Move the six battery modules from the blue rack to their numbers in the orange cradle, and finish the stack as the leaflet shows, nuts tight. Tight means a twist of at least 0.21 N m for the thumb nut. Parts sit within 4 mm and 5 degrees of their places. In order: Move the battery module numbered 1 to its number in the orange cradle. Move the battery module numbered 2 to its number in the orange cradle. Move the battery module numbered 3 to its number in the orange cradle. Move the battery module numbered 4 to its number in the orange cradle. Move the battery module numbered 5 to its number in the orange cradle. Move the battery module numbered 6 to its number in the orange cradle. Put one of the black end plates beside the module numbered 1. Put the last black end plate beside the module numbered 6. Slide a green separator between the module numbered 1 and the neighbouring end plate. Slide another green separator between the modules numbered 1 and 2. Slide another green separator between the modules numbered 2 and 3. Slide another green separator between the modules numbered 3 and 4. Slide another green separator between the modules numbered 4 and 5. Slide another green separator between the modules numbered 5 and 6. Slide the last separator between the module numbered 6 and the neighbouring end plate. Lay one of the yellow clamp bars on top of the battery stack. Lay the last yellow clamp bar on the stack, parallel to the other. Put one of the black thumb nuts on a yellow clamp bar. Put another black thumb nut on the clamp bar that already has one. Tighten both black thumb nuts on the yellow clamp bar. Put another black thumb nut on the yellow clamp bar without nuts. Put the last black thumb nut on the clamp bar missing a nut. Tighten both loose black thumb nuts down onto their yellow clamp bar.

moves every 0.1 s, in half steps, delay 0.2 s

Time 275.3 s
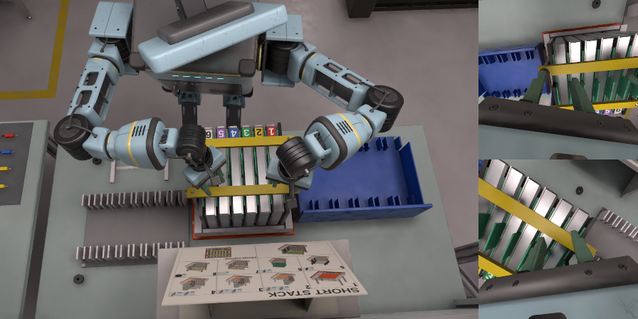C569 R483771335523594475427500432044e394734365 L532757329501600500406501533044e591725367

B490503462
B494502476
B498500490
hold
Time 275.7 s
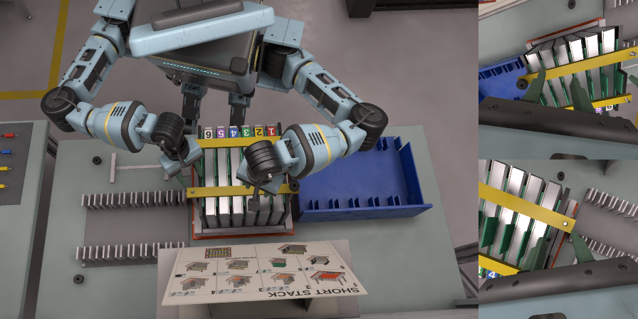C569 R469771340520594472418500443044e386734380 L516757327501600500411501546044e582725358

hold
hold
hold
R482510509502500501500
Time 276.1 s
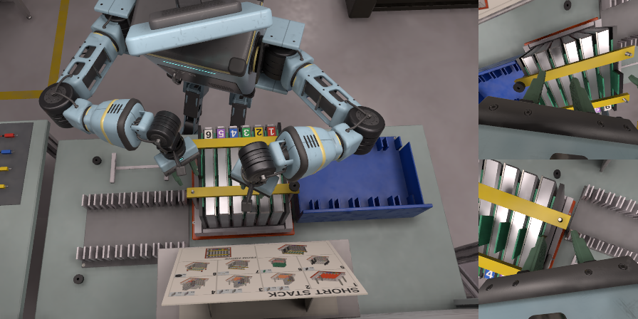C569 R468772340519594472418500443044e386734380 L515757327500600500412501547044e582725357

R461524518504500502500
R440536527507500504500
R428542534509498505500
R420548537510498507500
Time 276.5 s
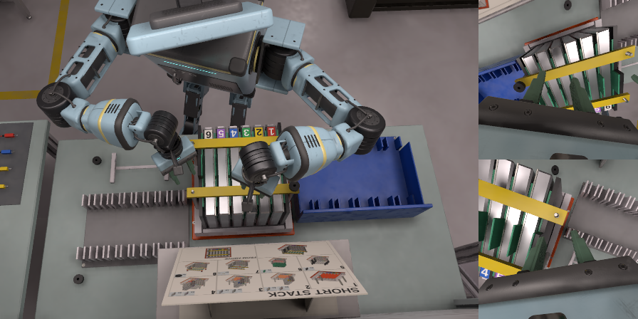C569 R463775343518595474418500443044e380737382 L516757327500600500412500547044e582725357

R419552539510500507500
R416552539510500507500e435520542
R413552540511498506500e434520549
R414552538509498505500e435522554
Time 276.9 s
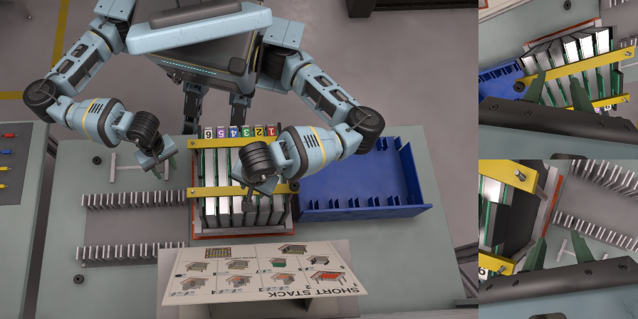C569 R445786351514597480418500443044e365743390 L515757327500600500412500547044e582725357

R417554538508500506500
R418552536508500506500
R416554535510500507500
R414554534508500506500
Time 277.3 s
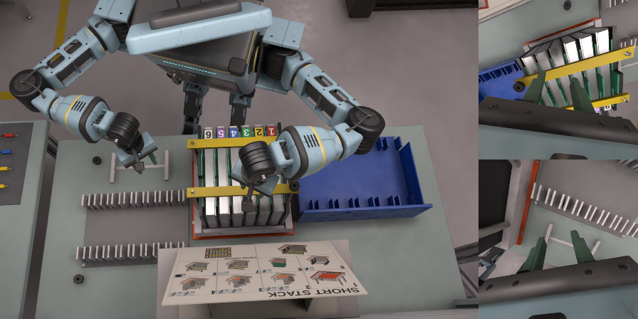C569 R427797359510599486418500442044e352748403 L515757327500600500412500547044e582725357

R417556533508498506500
R416556530506500505500
R416558530507500504500e463508566
R416558530507500504500
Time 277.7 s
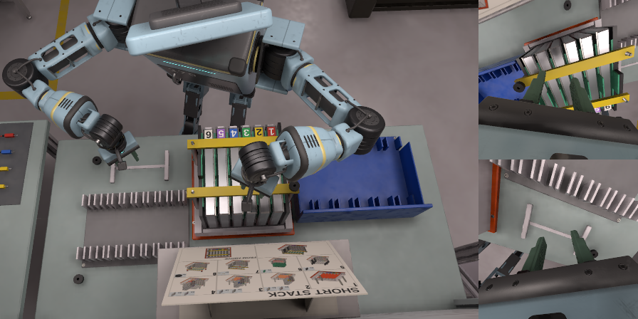C569 R409809366505600492419500441044e342753417 L515757327500600500412500547044e582725357

R419556530504500505500
R416556530504500505500
R418554531
R423548530504500502500
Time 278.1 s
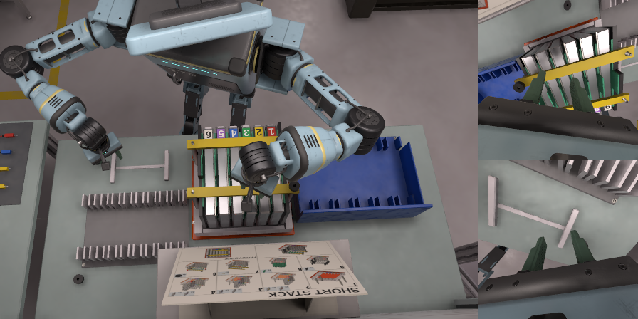C569 R391822373502600496419500441044e336755431 L515757327500600500412500547044e582725357

R431544529
R445534523
R461524518499500502500
R481512510
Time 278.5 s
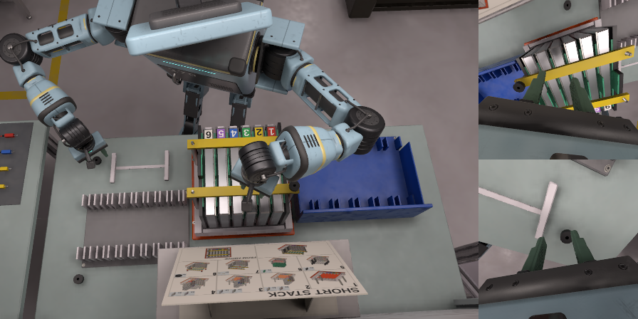C569 R375832379501600499419500441044e333755443 L515757327500600500412500547044e582725357

hold
hold
hold
R501514498
R501528498
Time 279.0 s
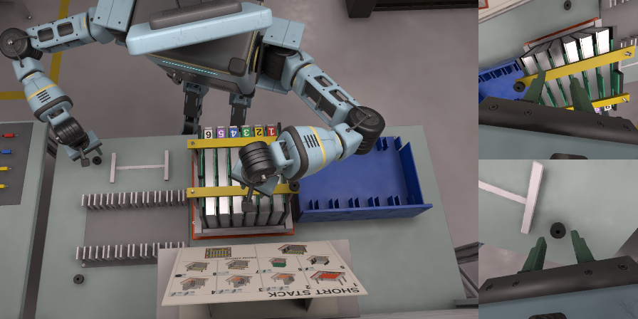C569 R371834381500600498419499441044e333755445 L515757327500600500412500547044e582725357

R500534500e504506488
R500534500
R501530498500500500500
R502528501
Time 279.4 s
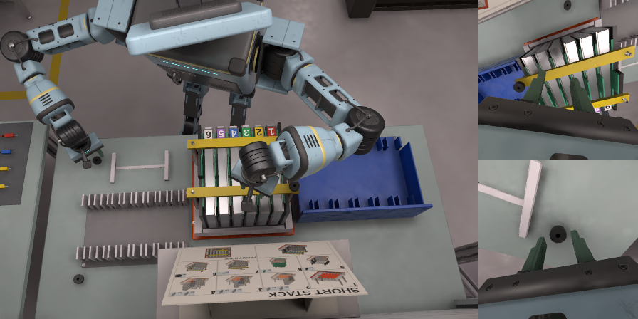C569 R371840381500600498419499441044e333757443 L515757327500600500412501547044e582725357

R500516500
hold
R500500500
R500500500500500500460
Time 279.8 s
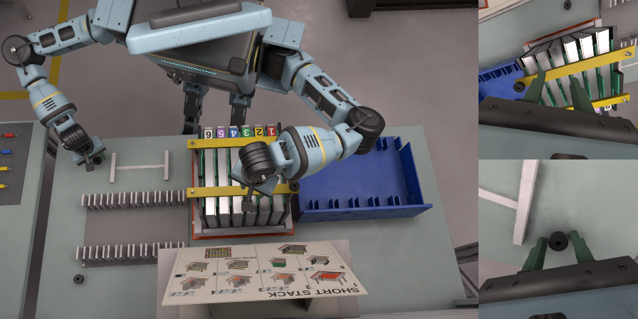C569 R371844381500600499419499441044e334759442 L515757327500600500412501547044e582725357

R500500500500500500460
R500500500500500500460
R500500500500500500471
R503498499
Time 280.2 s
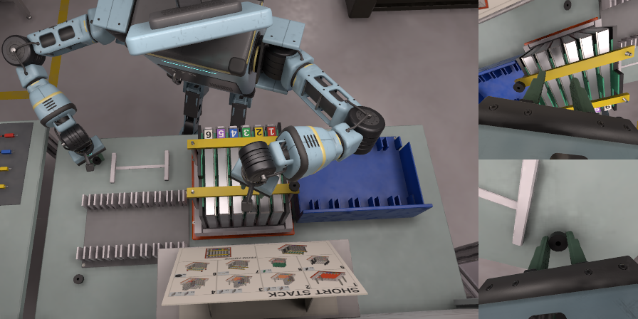C569 R371844381500600499419499441029e334759442 L515757327500600500412501547044e582725357

R516484491500496500500
R534468479500492500500
R553454469500486500500
R566448460500478500500
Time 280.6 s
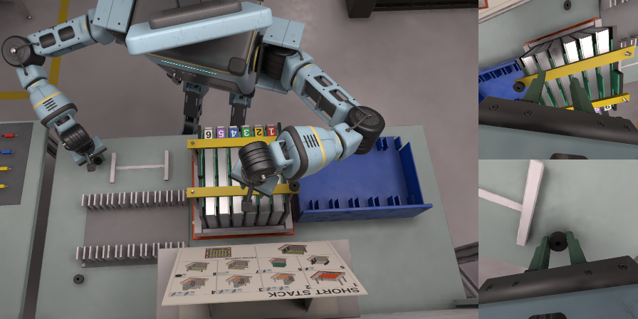C569 R375841379500600498421499439029e334759439 L515757327500600500412501547044e582725357

R571446456500472500500
R568450457500472500500e522486432
R555462468500476500500
R540472476500482500500
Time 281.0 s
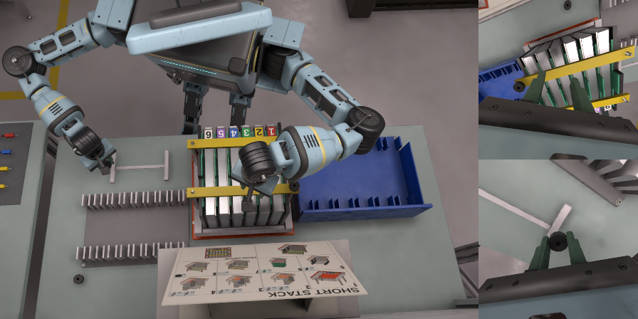C569 R389830370500600498433499426029e338757426 L515757327500600500412501547044e582725357

R521484486500490500500
hold
hold
hold
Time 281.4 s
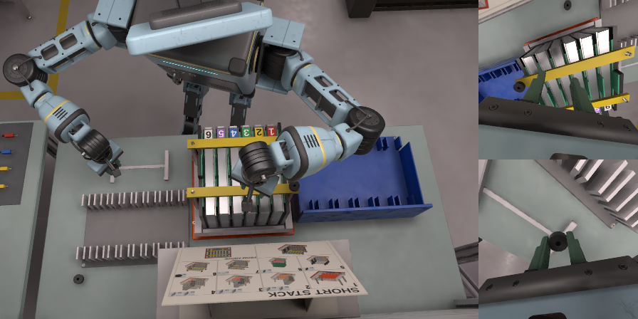C569 R395826367500600498440499420029e341756420 L515757327500600500412501547044e582725357

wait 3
R500502500
hold
R500500500
hold
R500496500 L500498500
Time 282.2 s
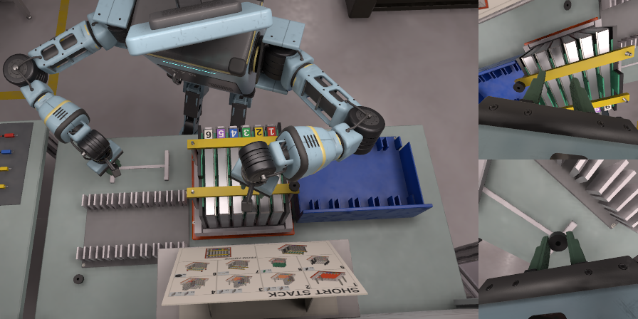C569 R395827367500600498440499420029e341756421 L515757327500600500412501547044e582725357

R501486498e503506508 L499486502e496508495
R500466496498500499500e507506517 L499466502497500501500e492506494
R498450495497500501500e511494522 L499448502e489494499
R499440497497498501500e514484521 L501440503497500501500e486482501
R501442498e515478519 L501442503e484478505
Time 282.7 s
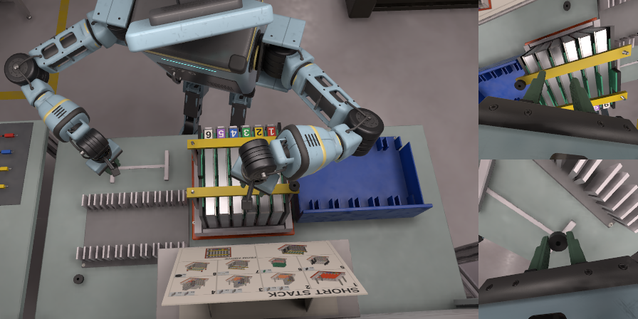C569 R394821366500600497440498420029e342756423 L515752327500600498412501547044e580725357

R500450500e518478518 L502452501e485478508
R502460501e520476517 L498460499e486472513
R503470504e524480519 L498470499e488468519
R502486505503500499500e527488521 L499486497503500499500e491468522
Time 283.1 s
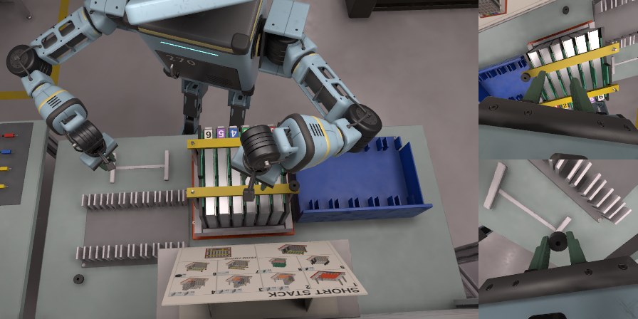C569 R394809366500600496440497420029e346751427 L516739328500600498412501547044e577719358

R502504505e522508514 L498506495504500497500
R503512504503500499500e511516506 L498514495
hold
hold
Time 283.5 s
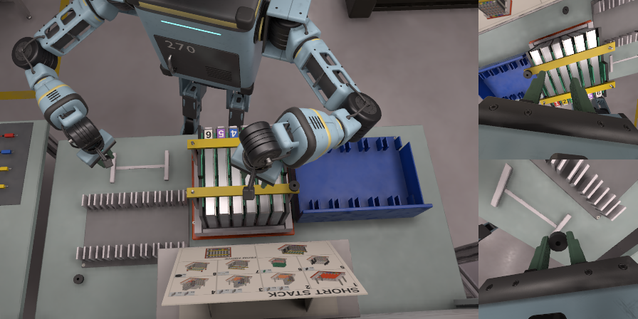C569 R395807367501600498440499420029e350752430 L515738327501600500412501547044e575716361

hold
B500500501
B500501511
B500501528
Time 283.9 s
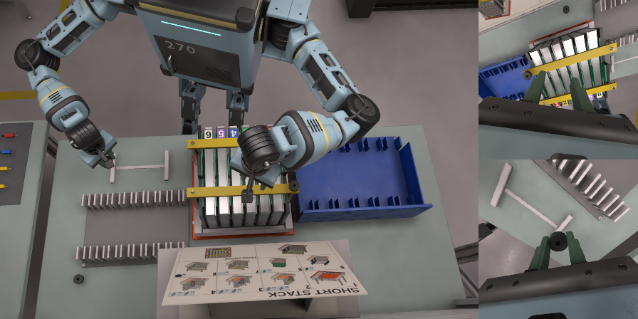C569 R395807367501600498440499420029e350752430 L515738327501600500412501547044e576716361

B499502545
B498503556
B498503559
B499503553
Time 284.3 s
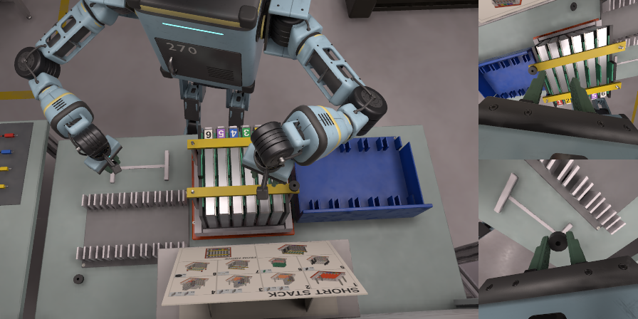C569 R404807359501600499448499414029e355752415 L528738331501600500407501538044e587716374

B499502540
B499501521
hold
hold
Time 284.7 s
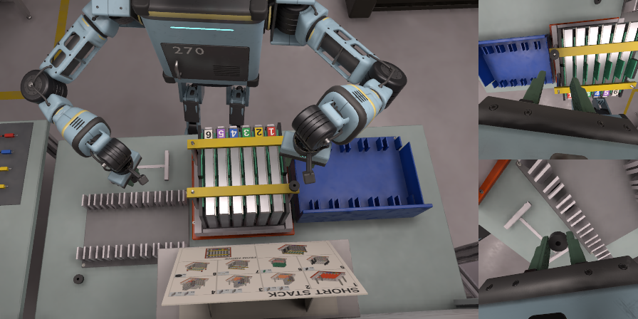C569 R420807350501600499461499408029e362752400 L547738340501600500403501524044e597716388

hold
hold
hold
hold
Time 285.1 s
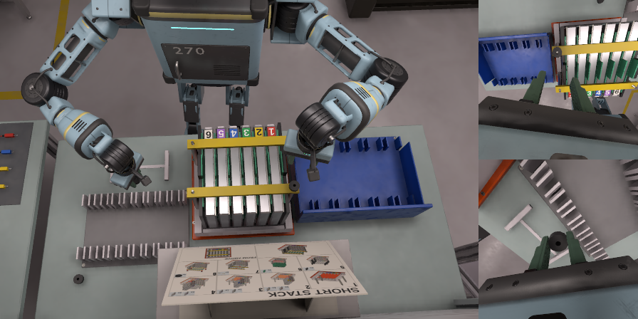C569 R420807350501600499461499408029e361752401 L546738340501600500403501524044e597716387

hold
R520488492500494500500 L500522500500496500500e506500505
R541476483500488500500 L499548497500494500500e514500512
R562462476500482500500 L503574495500490500500e517502516
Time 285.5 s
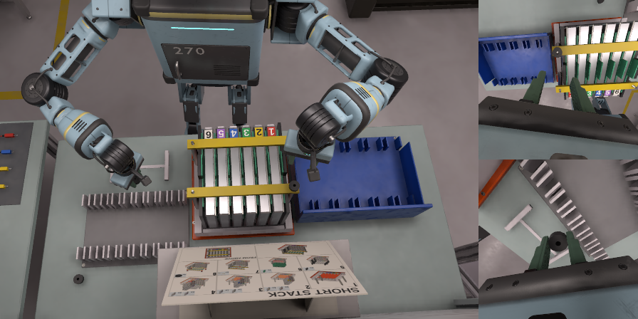C569 R421806349501600499463499407029e362751400 L546739340501600500403501523044e597716388

R574454471500478500500 L504588493502486501500e516516513
R580446468499474502500 L502596492499484502500e511532508
R584444470500472500500 L499604493499484502500e508542506
R583434471498472499500 L501596494499488502500
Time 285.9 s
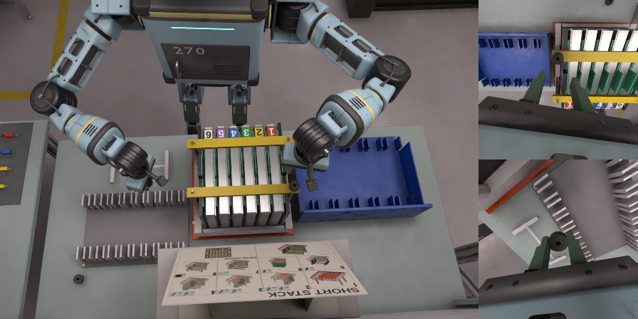C569 R436797343501600499478499403029e374749389 L547758338501600500401501514044e600719390

R582430473498474499500 L503588495500492500500
R578432476500474500500 L502572496
R578434476500472500500e573448459 L499550497
R573446477500476500500e565440466 L500524500
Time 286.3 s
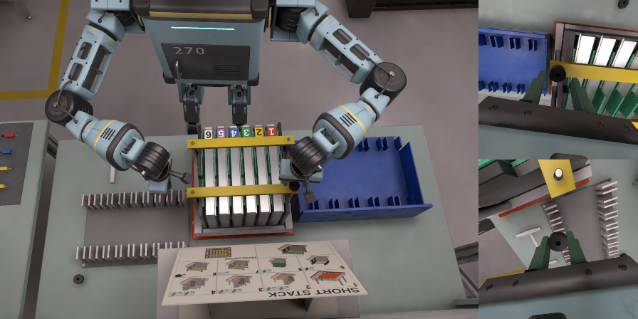C569 R454783337501600499498499400029e390742379 L547777337501600500400501507044e601727391

R567462481500480500500e562454476 L500508500
R553484485498484499500
R537506490498490499500
R518512496
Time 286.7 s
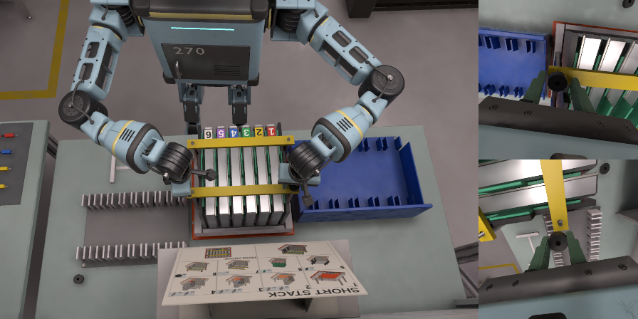C569 R468774333501600499514499401029e403733373 L547780337501600500400501507044e601729391

R505504498
hold
hold
R498504499
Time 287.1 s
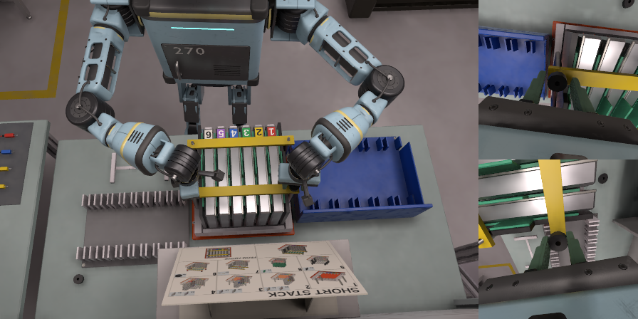C569 R471776332501600499516499401029e405733373 L547780337501600500400501507044e601729391

R496510498
R498514499
R500514500
R500514500
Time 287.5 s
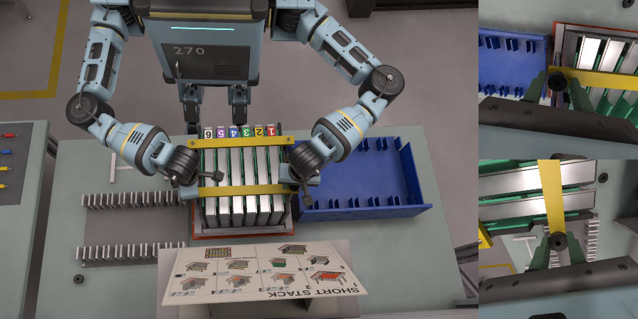C569 R470778332501600499515499401029e405734373 L547780337501600500400501507044e601729391

R500512500
R500508500
hold
hold
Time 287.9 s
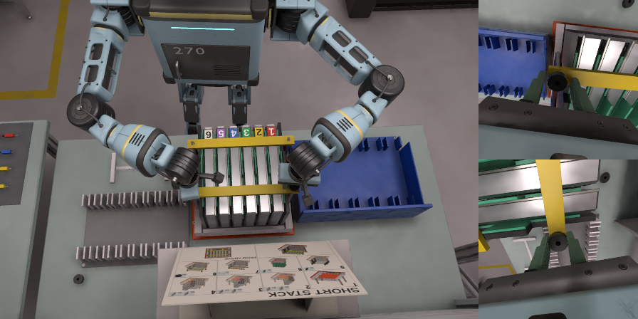C569 R470780332501600499515499401029e405736373 L547780337501600500400501507044e601729391

hold
hold
R498498499499500502504 L500500500500500500480
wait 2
R498498499500500500500
